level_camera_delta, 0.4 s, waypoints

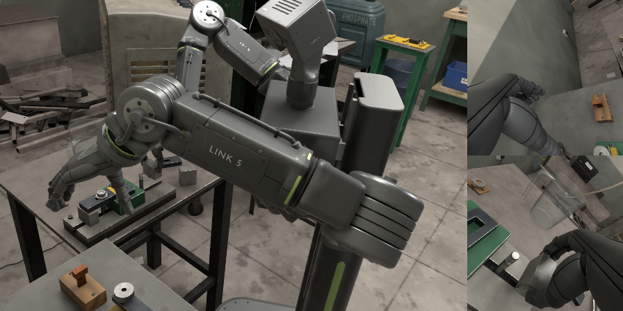R -180 664 997, 0 100 0, -78 0 63, 45, tips 12 11 105, 20 68 106, 5 68 105, -9 36 47, -18 35 42. L -171 396 485, 0 100 0, 99 0 -17, 81, tips 13 10 103, 18 -89 104, 3 -90 105, -11 -90 102, -24 -88 86. Base. Camera 1548, 4 52 85, 100 -8 0

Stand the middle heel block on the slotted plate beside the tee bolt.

R501509500500501500486t501522496i498489499m499489498r500499501l500500500 L500500500
